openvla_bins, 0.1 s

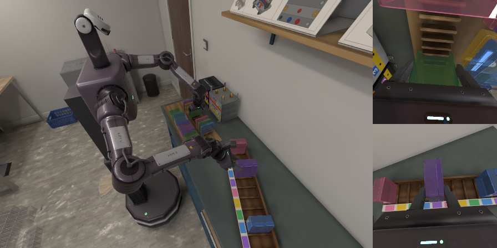R 254 196 835, 77 46 44, 0 68 -73, 41. L 74 -97 1367, -7 43 90, -92 33 -22, 98. Base. Camera 943, -10 -73 -68

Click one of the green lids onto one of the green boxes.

131 133 133 128 128 128 89 127 118 118 128 128 128 206 128 128 128
